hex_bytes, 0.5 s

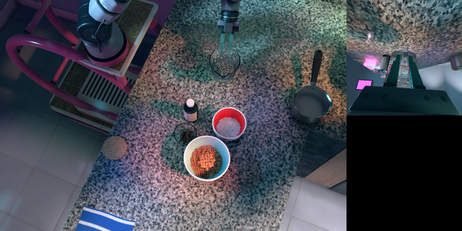R 117 1227 740, -10 72 -69, 99 0 -15, 20. Camera 1327, -7 93 37, 100 8 0

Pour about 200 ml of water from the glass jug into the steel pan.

6B6B047624CF81F4E5FDE
